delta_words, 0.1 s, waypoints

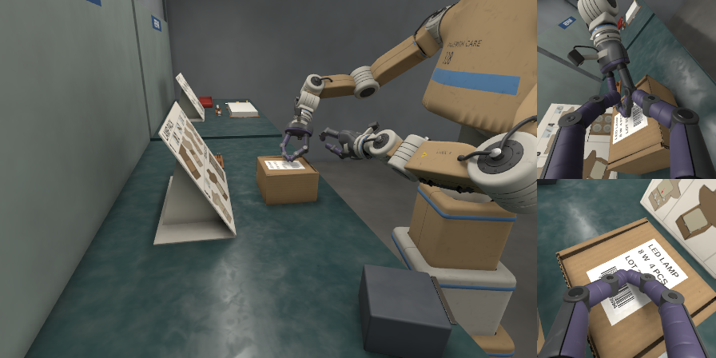R 75 307 907, -28 61 -74, -94 0 35, 0, tips 0 -5 145, 0 5 146. L 175 243 862, -43 20 88, 61 78 12, 12, tips 0 15 146, 0 -14 146. Base. Camera 422, 1 39 92, 100 -2 0

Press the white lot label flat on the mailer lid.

R right 10 up 1 away 2 tipaway 0t500528480i500458467 L right 1 tipaway 0 open 1t500501500i500501500 B500501500
